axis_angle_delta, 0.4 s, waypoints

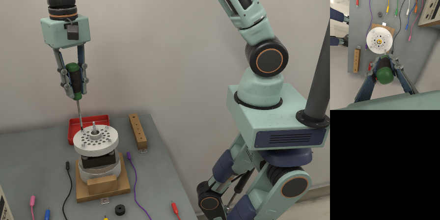R 569 88 296, 0 1 -100, 78 63 1, 26. Base. Camera 385 810 642, -6 -86 -51, -100 7 0

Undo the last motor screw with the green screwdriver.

position: 0.2 0.0 0.3; rotation: -0.02 0.02 -1.00 34.3; gripper: 0.0
base: 0.0 0.0 0.0
